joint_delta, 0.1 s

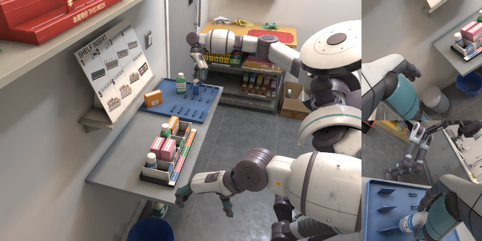R joints 117 56 -89 59 125 -105 -138, 751 -501 101, 17 20 -97, -76 64 0, 33, tips 21 30 153, 30 80 155, 6 85 155. L joints 77 129 -46 135 101 -42 21, 438 506 262, 0 0 -100, -100 0 0, 119, tips 22 14 152, 30 -130 154, 6 -130 154. Torso joints 395. Base. Camera 342 1014 972, 26 -75 -61, -95 -33 0

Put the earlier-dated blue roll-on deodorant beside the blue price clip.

R500500500500500500500496t500504500i500498499m500498500 B500500500
